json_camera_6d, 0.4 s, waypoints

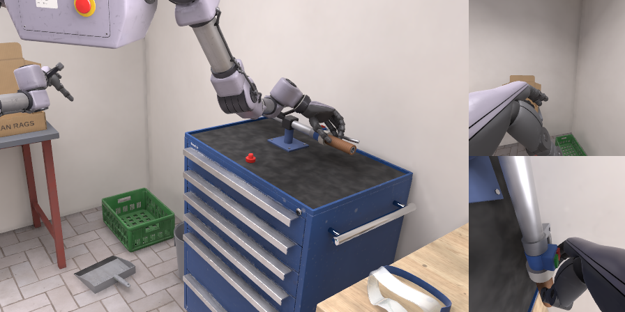R 319 -54 1518, 40 88 -27, 80 -20 56, 31, tips 7 27 123, 23 73 126, 5 73 126, -12 63 121, -32 65 109. L -575 -229 1551, 33 37 87, 59 64 -49, 96, tips 15 12 123, 26 -105 124, 5 -106 125, -16 -106 122, -40 -102 103. Base. Camera 638, 5 -91 -40
{"right": {"position": [0.319, -0.054, 1.518], "rotation": [-0.438, 0.438, 0.785, 0.805, -0.198, 0.560], "gripper": 0.031, "thumb": [0.007, 0.027, 0.123], "index": [0.023, 0.073, 0.126], "middle": [0.005, 0.073, 0.126], "ring": [-0.012, 0.063, 0.121], "little": [-0.032, 0.065, 0.109]}, "left": {"position": [-0.575, -0.229, 1.551], "rotation": [0.740, -0.673, 0.009, 0.589, 0.641, -0.492], "gripper": 0.096, "thumb": [0.015, 0.012, 0.123], "index": [0.026, -0.105, 0.124], "middle": [0.005, -0.106, 0.125], "ring": [-0.016, -0.106, 0.122], "little": [-0.040, -0.102, 0.103]}, "base": [0.000, 0.000, 0.000]}

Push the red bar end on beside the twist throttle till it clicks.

{"right": {"position": [0.319, -0.057, 1.518], "rotation": [-0.438, 0.437, 0.786, 0.804, -0.199, 0.560], "gripper": 0.047, "thumb": [0.015, 0.016, 0.125], "index": [0.023, 0.078, 0.126], "middle": [0.005, 0.080, 0.125], "ring": [-0.013, 0.076, 0.122], "little": [-0.035, 0.077, 0.109]}, "left": {"position": [-0.575, -0.229, 1.551], "rotation": [0.740, -0.673, 0.009, 0.589, 0.641, -0.492], "gripper": 0.096, "thumb": [0.015, 0.012, 0.123], "index": [0.026, -0.105, 0.124], "middle": [0.005, -0.106, 0.125], "ring": [-0.016, -0.106, 0.122], "little": [-0.040, -0.102, 0.103]}, "base": [0.000, 0.000, 0.000]}
